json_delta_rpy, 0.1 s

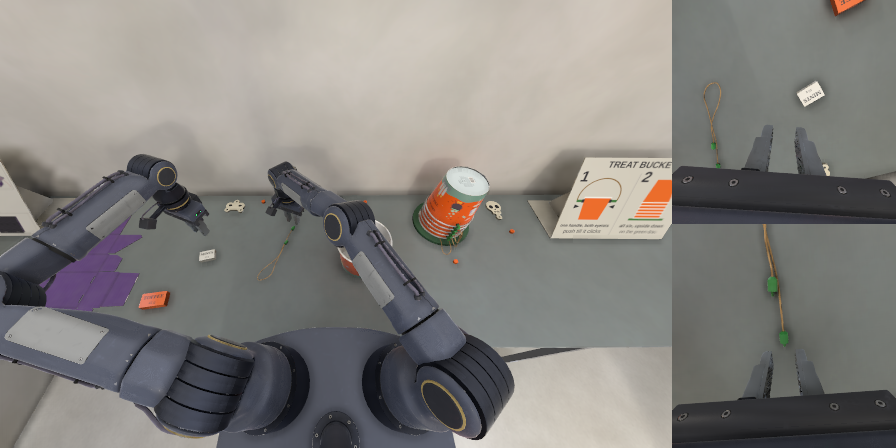R 585 163 49, -1 0 -100, 39 92 -1, 25. L 443 403 192, 0 0 -100, 39 92 0, 25. Base. Head 0 54. Camera 46 3 776, 58 0 -81, 0 -100 0

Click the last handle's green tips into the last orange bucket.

{"right": {"position": {"x": -7.5, "y": 3.2, "z": -10.1}, "rotation": {"roll": 0.0, "pitch": -0.4, "yaw": -0.5}}}
